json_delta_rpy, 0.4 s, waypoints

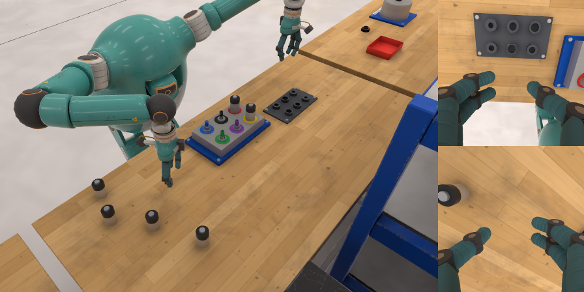R 497 -255 977, -2 1 -100, -65 76 1, 51, tips 0 -35 146, 12 34 147, -12 34 147. L 419 374 1071, -1 0 -100, 3 -100 0, 40, tips 0 29 145, 12 -28 147, -12 -27 146. Base. Camera 1052 -603 1700, -52 50 -70, 71 71 -2

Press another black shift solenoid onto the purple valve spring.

{"right": {"position": {"x": 34.5, "y": -109.7, "z": -16.3}, "rotation": {"roll": 0.0, "pitch": -0.5, "yaw": 6.3}, "thumb": {"thumb_x": 0.0, "thumb_y": -1.1, "thumb_z": 0.0}, "index": {"index_x": 0.0, "index_y": 0.3, "index_z": 0.0}, "middle": {"middle_x": 0.0, "middle_y": 1.1, "middle_z": 0.0}}, "left": {"position": {"x": 0.1, "y": 0.4, "z": -0.1}, "grip": 0.32, "thumb": {"thumb_x": 0.0, "thumb_y": -0.3, "thumb_z": -0.4}, "index": {"index_x": 0.0, "index_y": -0.3, "index_z": 0.1}, "middle": {"middle_x": 0.0, "middle_y": -0.3, "middle_z": 0.1}}, "base": {"forward": -0.1, "left": 0.2, "turn_left": 0.0}}
